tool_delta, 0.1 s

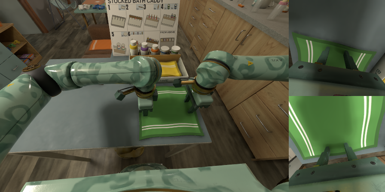R 198 396 227, 0 100 0, -6 0 100, 46. L 2 396 213, 0 100 0, -7 0 100, 46. Base. Head -4 55. Camera 412, 0 82 57, 100 0 0

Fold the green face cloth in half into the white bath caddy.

R500499502500500500500 L500501503 E501500
